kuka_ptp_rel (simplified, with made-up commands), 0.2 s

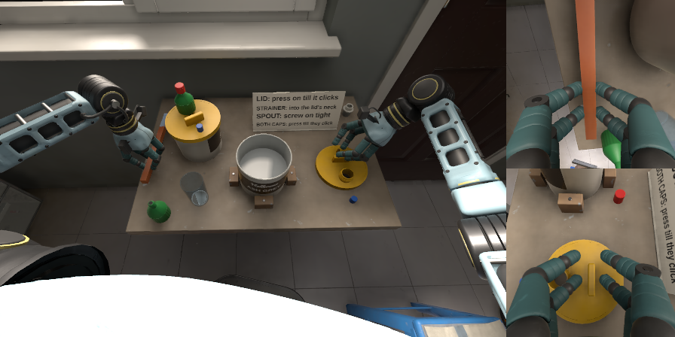R joints 48 25 -34 65 76 -97 6, 538 -149 75, -16 55 -82, 96 27 -1, 24, tips 19 -20 132, 19 20 131, -19 20 131, -19 -19 131. L joints 21 74 -33 109 -104 85 -55, 402 374 51, -3 -6 -100, 15 -99 5, 9, tips 19 11 130, 19 -15 130, -19 -13 130, -19 12 130. Torso joints 605. Base. Camera 121 16 580, 51 11 -85, 21 -98 0

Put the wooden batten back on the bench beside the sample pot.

L: PTP_REL {A1 -0.87, A2 -0.89, A3 -1.29, A4 -0.71, A5 -3.22, A6 -2.15, A7 -0.64}
L: GRIP(0.0)
